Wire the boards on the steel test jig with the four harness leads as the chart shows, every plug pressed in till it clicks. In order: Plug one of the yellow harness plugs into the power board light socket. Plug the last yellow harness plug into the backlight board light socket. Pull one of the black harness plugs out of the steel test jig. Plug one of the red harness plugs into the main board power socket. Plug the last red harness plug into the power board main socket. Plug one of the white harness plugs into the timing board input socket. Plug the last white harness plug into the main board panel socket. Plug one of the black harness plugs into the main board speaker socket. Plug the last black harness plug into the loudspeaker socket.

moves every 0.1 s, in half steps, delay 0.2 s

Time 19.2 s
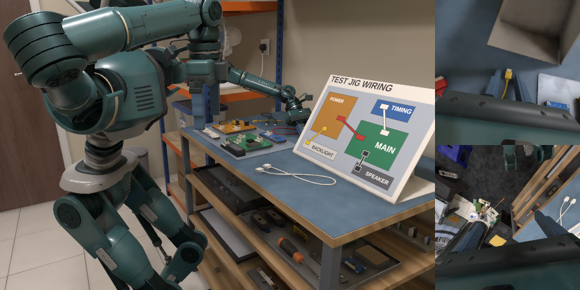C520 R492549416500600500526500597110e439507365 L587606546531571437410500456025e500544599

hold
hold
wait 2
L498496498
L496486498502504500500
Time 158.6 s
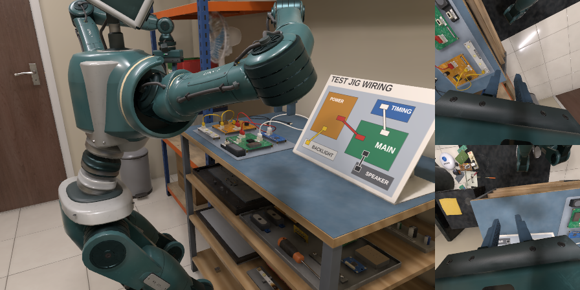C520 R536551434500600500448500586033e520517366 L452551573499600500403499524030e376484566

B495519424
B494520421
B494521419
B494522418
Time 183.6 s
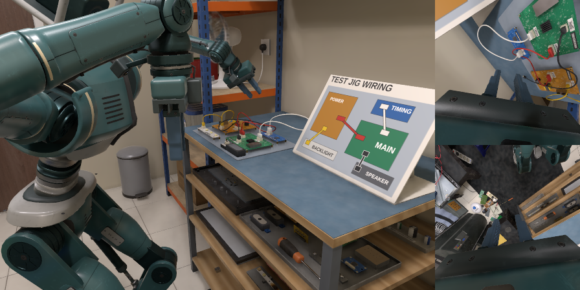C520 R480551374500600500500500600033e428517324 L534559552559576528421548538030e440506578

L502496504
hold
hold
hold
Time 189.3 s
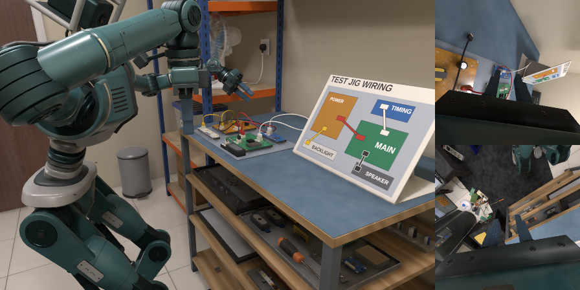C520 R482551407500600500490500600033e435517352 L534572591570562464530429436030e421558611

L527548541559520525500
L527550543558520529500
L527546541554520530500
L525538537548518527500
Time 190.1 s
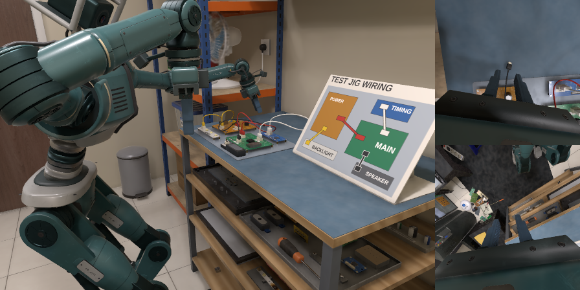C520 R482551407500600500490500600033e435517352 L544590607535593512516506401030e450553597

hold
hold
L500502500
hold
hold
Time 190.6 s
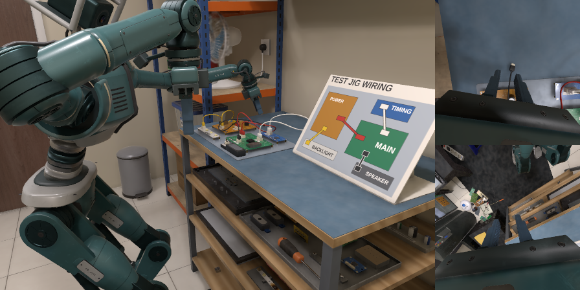C520 R482551407500600500490500600033e435517352 L545591608533593515515511402030e452552595

hold
L504510500498502498500
L508520497496502497500
L513536494491500493500
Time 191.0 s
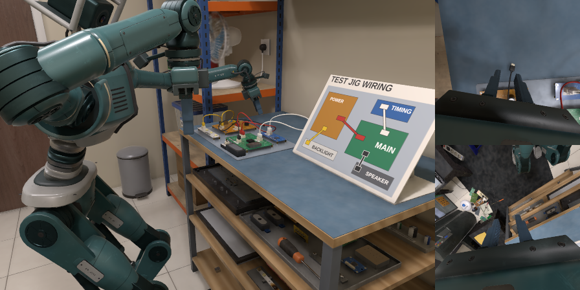C520 R482551407500600500490500600033e435517352 L545591608534593515515511402030e452552595

L517546494489500491500
L516550496491500491500
L512544497493500493500
L504532498495500495500
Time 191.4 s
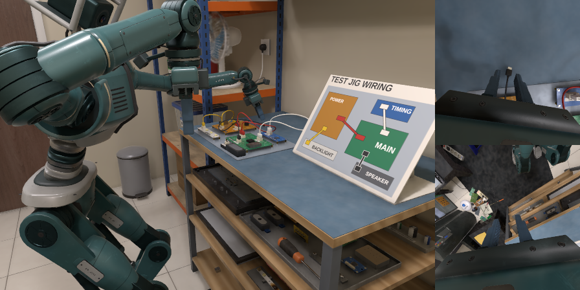C520 R482551407500600500490500600033e435517352 L548599607538592509514503401030e452555594

L500522498
L496514500
hold
L500502500
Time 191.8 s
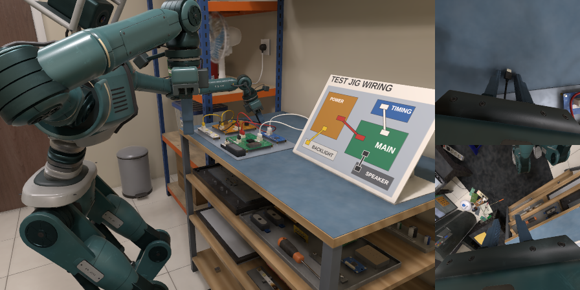C520 R482551407500600500490500600033e435517352 L549606606541591506514500401030e451559594

hold
hold
L498506500
L498508498
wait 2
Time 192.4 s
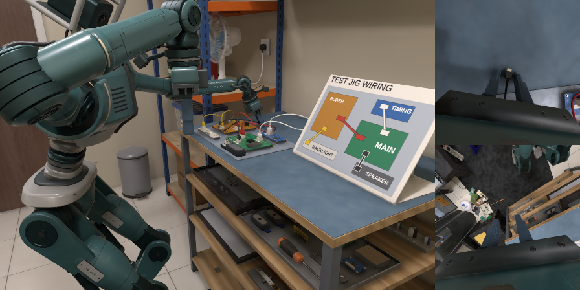C520 R482551407500600500490500600033e435517352 L549606606542591506514500401030e451559594

hold
L500496500
L502486500
L502484500
hold
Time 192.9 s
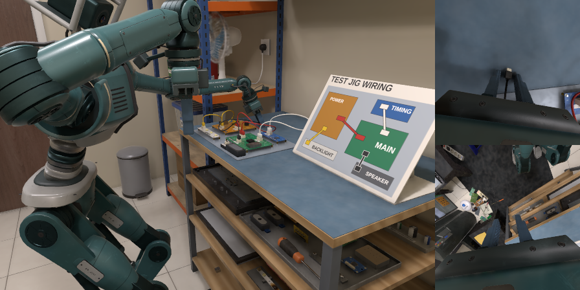C520 R482551407499600500490500600033e435517352 L549606606541591506514500401030e451559594

hold
L500502502500500500470
hold
hold
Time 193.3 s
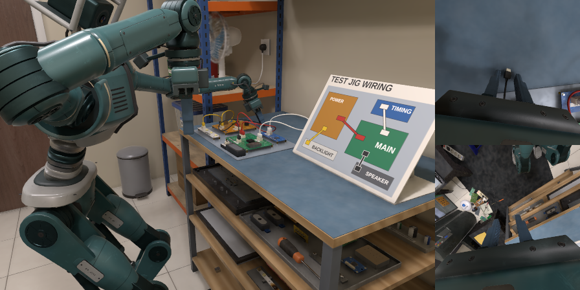C520 R482551407500600500490500600033e435517352 L549604606541591506514500401030e451558594

hold
hold
hold
hold
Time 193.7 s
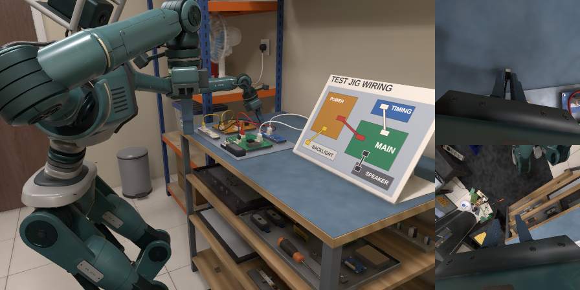C520 R482551407500600500490500600033e435517352 L549604606541591506514500401012e451559594

hold
L500490498
L500480498502504502500
L495462495506510503500
L491448491513518505500
L486432484521530506500
L481424476529540509500
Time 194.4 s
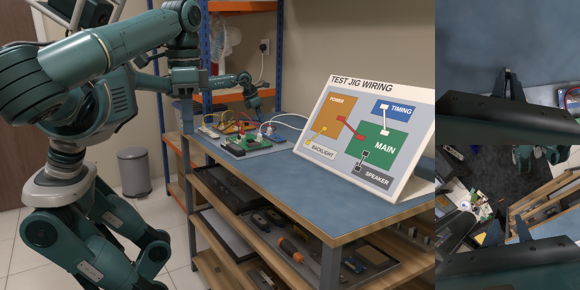C520 R482551407500600500490500600033e435517352 L548600606540591507511502401012e451557595

L474422471533548510500
L472422465536552512500
L471428463538554512500
L471434459538556514500
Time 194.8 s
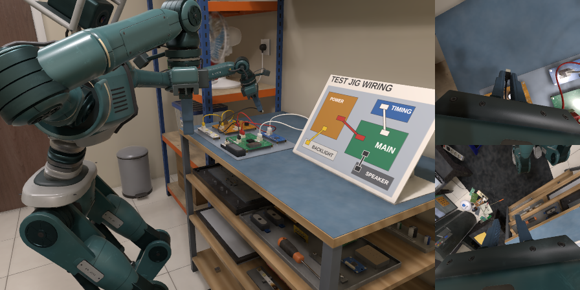C520 R482551407499600500490500600033e435517352 L544584601539591515482523404012e449551598

L469442457536556514500
L466450456536556514500
L466460454536556516500
L466468452534556516500
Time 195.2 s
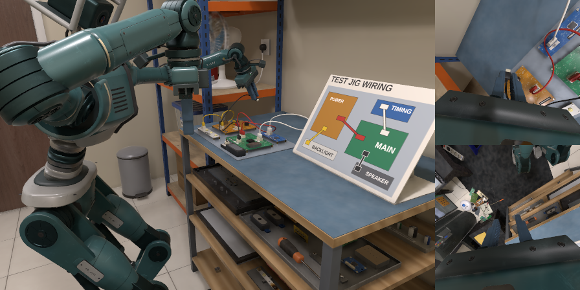C520 R482551407499600500490500600033e435517352 L537570592539589525444544430012e448545600

L466478448534556516500
L463488444534556514500
L463498442534556514500
L463508440534556516500
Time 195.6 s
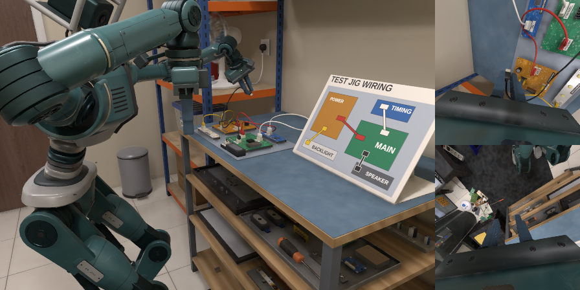C520 R482551407499600500490500600033e435517352 L529563581541585532418550473012e447541602

L460520438534556516500
L460532434534556516500
L460542432534556514500
L459552430534558514500
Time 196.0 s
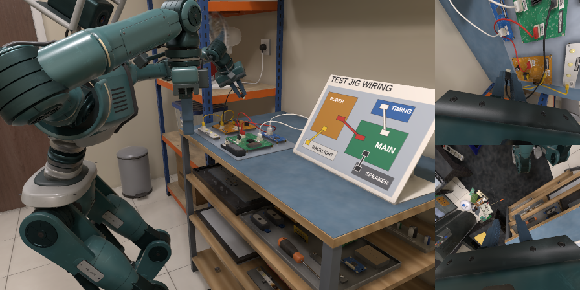C520 R482551407499600500490500600033e435517352 L521564568547581536412541523012e446540602

L457562429534558514500
L457568427532556514500
L462566434530550513500
L467560444525542509500
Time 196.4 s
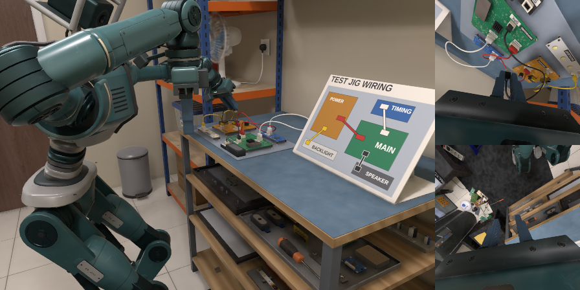C520 R482551407500600500490500600033e435517352 L512575553554576535429520567012e448543601

L477546458517530506500
L485530474511520505500
L492516487
hold
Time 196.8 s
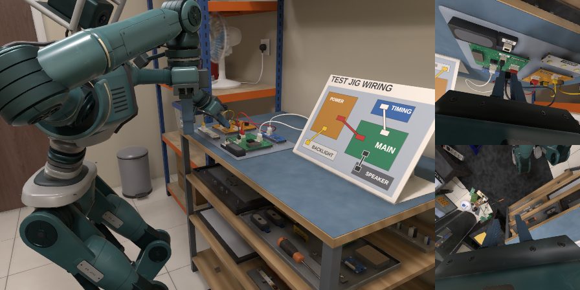C520 R482551407500600500490500600033e435517352 L505588541559574531453501588012e452547596

L500500500
L500498500500500500500
hold
L500500500
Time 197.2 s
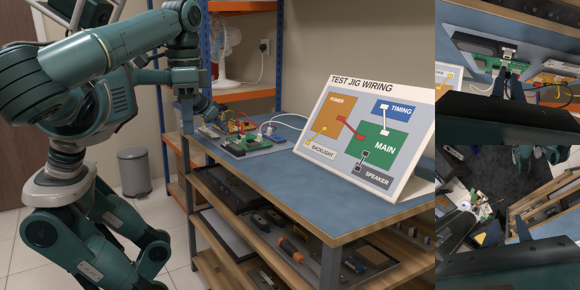C520 R482551407500600500490500600033e435517352 L504590539560574530456498590012e453548596

hold
hold
hold
hold
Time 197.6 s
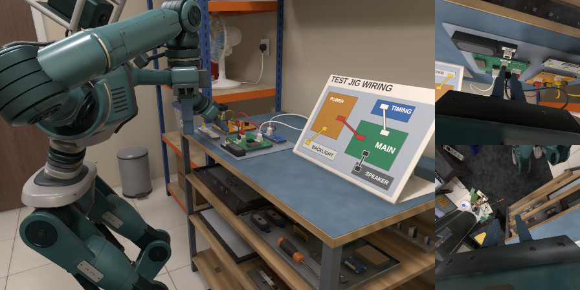C520 R482551407500600500490500600033e435517352 L504590539560574530457498590012e453548596

hold
hold
hold
hold
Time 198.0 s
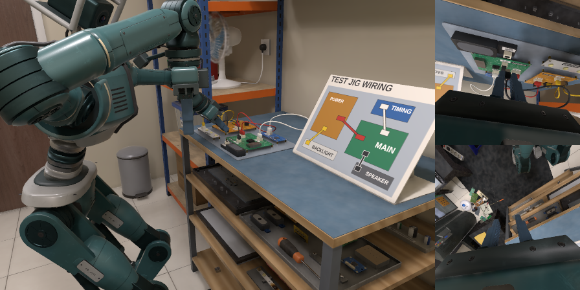C520 R482551407500600500490500600033e435517352 L504590539560574530456498590012e453548596

hold
hold
L500510496
L499520494500502500500
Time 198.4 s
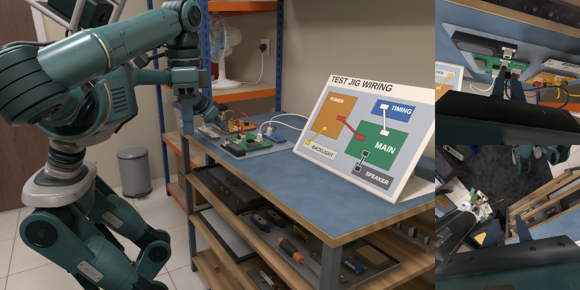C520 R482551407500600500490500600033e435517352 L504590539560574530456498590012e453548596

L499528492
L499530490
L499524494500500498500
L500518498
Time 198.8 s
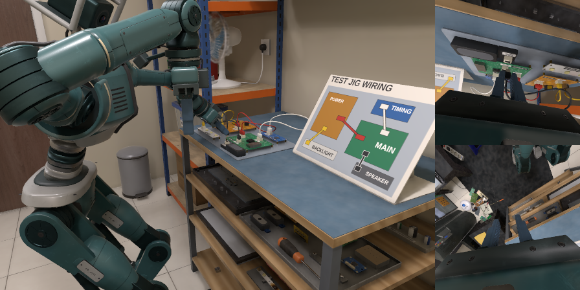C520 R482551407500600500490500600033e435517352 L504594538560574530457498590012e453550595

L500512500
L500510500
L500510500507500505500
L500510498511500509500e520492483
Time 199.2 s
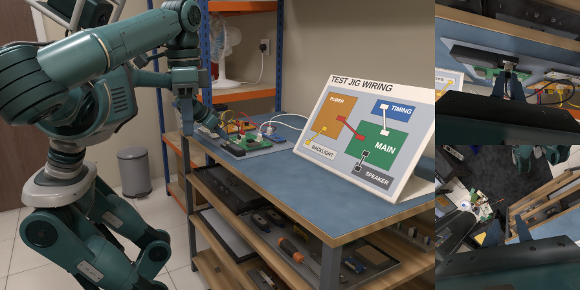C520 R482551407500600500490500600033e435517352 L503597537561573530457499590012e454552594

L500510500507500505500e513486492
L500512500496502500500e497490506
L498514502483502496500e478496521
L498514502479500494500e469504530
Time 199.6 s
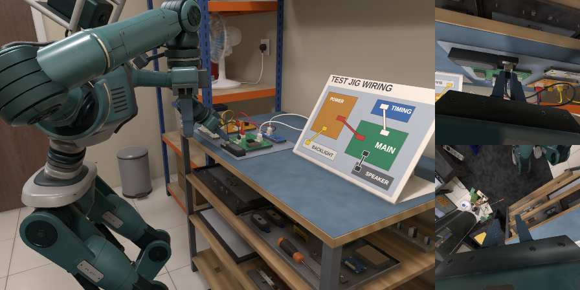C520 R482551407500600500490500600033e435517352 L504598537560573534457493590012e457550592

hold
L500512500498500504500
L500512500505500507500
L500512500507500507500
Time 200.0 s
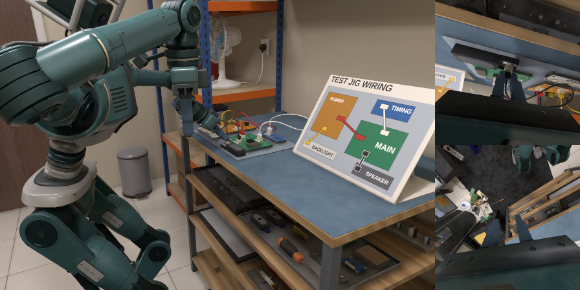C520 R482551407500600500490500600033e435517352 L503598537564572526457505590012e452550596

L500512500505500505500
hold
hold
hold
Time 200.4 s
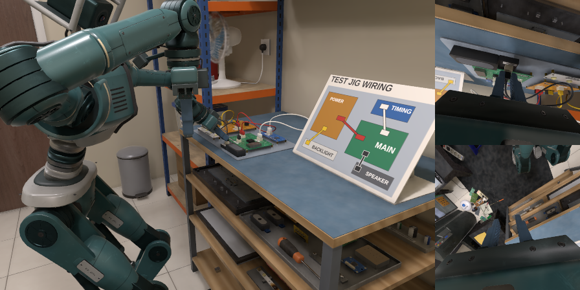C520 R482551407500600500490500600033e435517352 L503598537562572530457500590012e454550594

hold
hold
hold
L500514500509500509500
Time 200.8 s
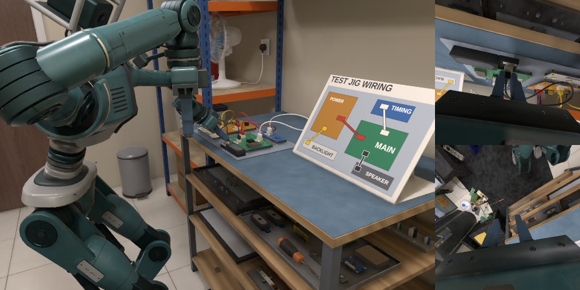C520 R482551407500600500490500600033e435517352 L503598537562572530457500590012e454550594

L500516498516500512500e527488477
L500518500e520482483
L500518500498502504500e502490500
L498516502490502499500e487500512
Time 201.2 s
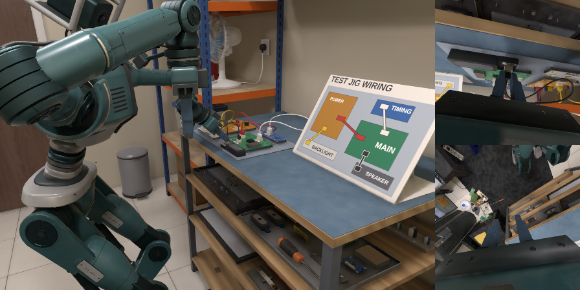C520 R482551407500600500490500600033e435517352 L504598537560572536457491590012e458549591

L498512502484502498500
L498514502479500496500
L498514502481500494500
hold
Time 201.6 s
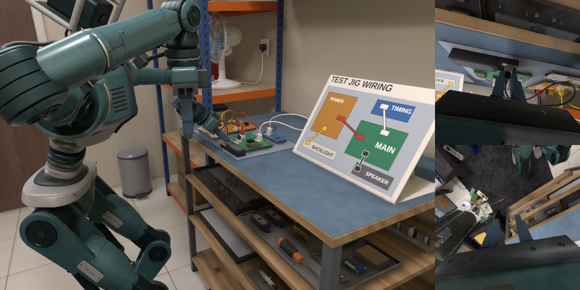C520 R482551407500600500490500600033e435517352 L503599537562573529458500591012e456547593

L498514502498500504500
L500514500505500509500
L500514500512500513500
L500514500518500514500
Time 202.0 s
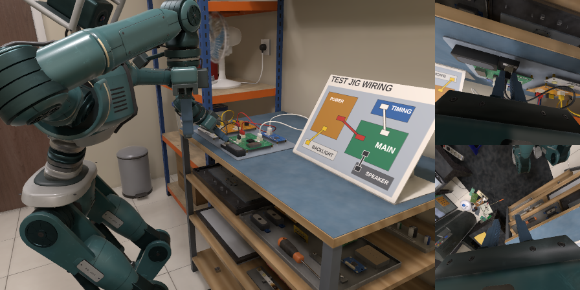C520 R482551407500600500490500600033e435517352 L503599537564572526458505590012e453548596

L500514498518500512500
L500514500505500507500
L500514500492502501500
L500514502488502499500
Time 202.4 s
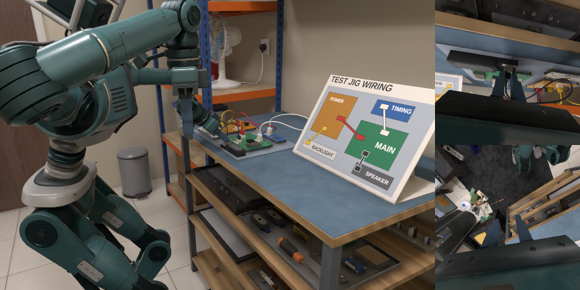C520 R482551407500600500490500600033e435517352 L503599537560572535457492590012e458547591

L500514502492500501500
L500514500494500503500
hold
hold
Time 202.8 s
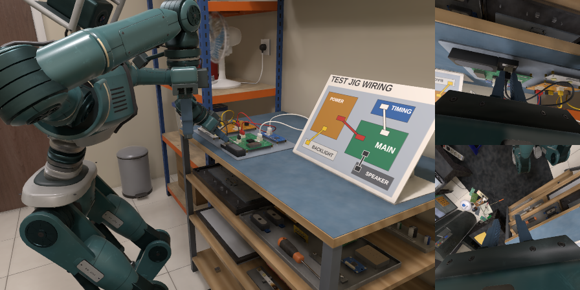C520 R482551407500600500490500600033e435517352 L503599537562572531457499590012e456547593

L500510500
L500506500
L500502502
L500498502
L500496502
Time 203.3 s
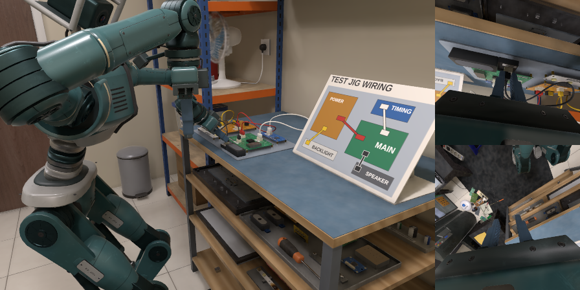C520 R482551407500600500490500600033e435517352 L503599537561573530457499590012e455547594

hold
hold
L500496500502500500509
hold
L500498500502500498510
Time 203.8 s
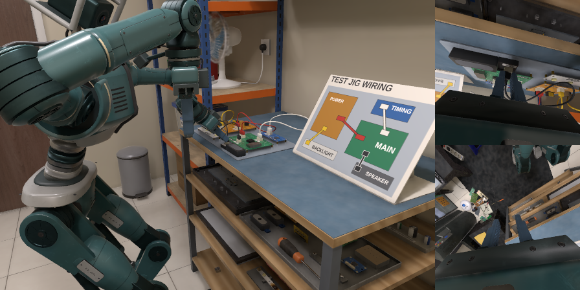C520 R482551407499600500490500600033e435517352 L503599537561574529458500591012e455547594

hold
L500502500500500500500
hold
L498498498500500500503
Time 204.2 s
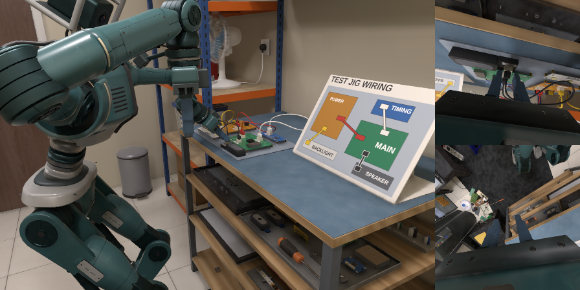C520 R482551407500600500490500600033e435517352 L504599537561573530457499591023e455547594

L496494498
L491486495
L487476493
L481460490
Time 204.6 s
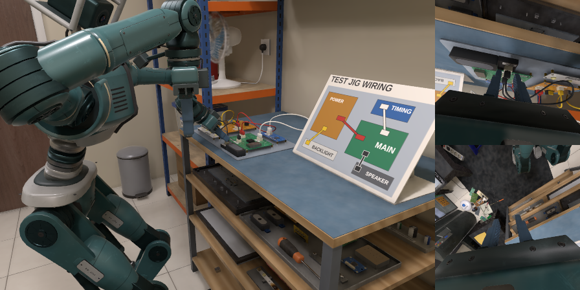C520 R482551407500600500490500600033e435517352 L503598537561573529458499591026e455546594

L476440489
L478418488e511446493
L478404488e509412493
L476394487e504388485
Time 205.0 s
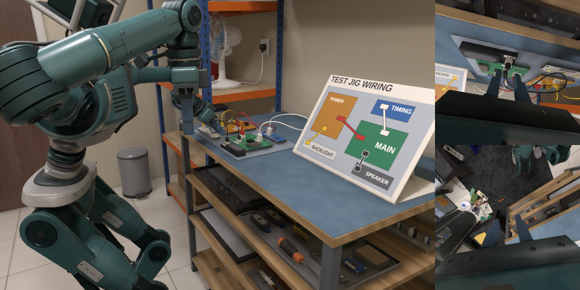C520 R482551407499600500490500600033e435517352 L499589535561573529458499591026e456543593

L472392485e492378485
L470400485e482384484
L468414484e476398483
L474434487e472416485
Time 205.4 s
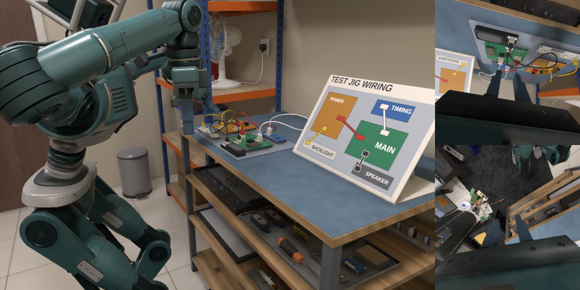C520 R482551407500600500490500600033e435517352 L494567533561573529458499591026e457521591

L481458490e476444489
L489476493
hold
hold
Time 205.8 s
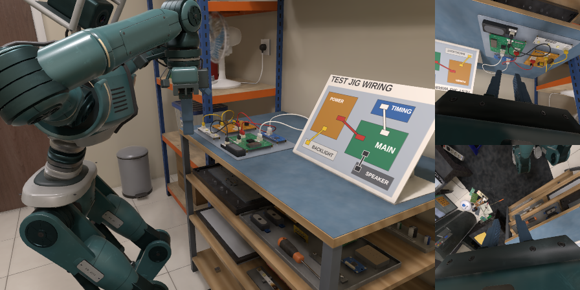C520 R482551407499600500490500600033e435517352 L488553530561573530458499591026e451503588

hold
hold
hold
hold
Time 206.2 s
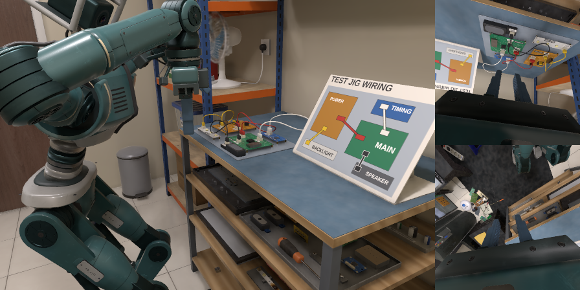C520 R482551407500600500490500600033e435517352 L487551529561573530457499591026e451502588

hold
hold
hold
hold
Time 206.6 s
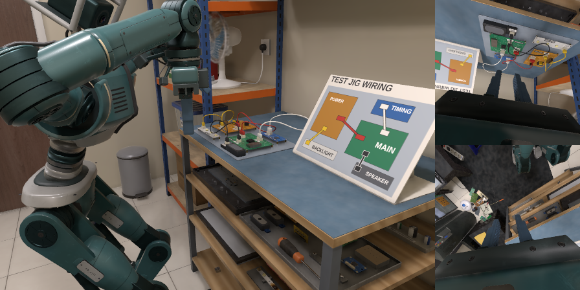C520 R482551407500600500490500600033e435517352 L487551529561573530457499590026e451502588

hold
hold
hold
hold
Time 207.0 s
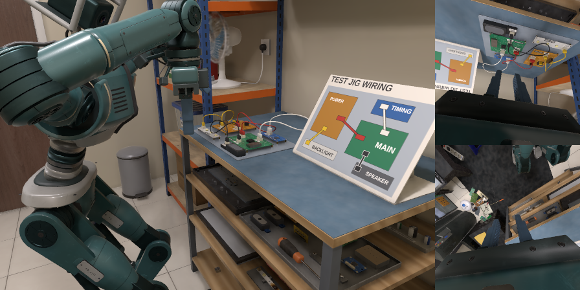C520 R482551407500600500490500600033e435517352 L487551529561573530457499590026e451502588

done
